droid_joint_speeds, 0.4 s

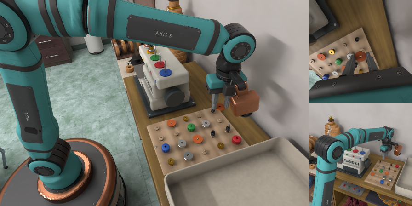R joints 27 12 94 0 73 88, 696 -328 81, 0 0 -100, 90 -43 0, 32. Camera 300 -634 530, 32 67 -67, 87 -49 -8

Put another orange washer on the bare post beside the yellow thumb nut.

[-0.17, -0.21, -0.04, -0.01, 0.25, -0.54, 1.00]
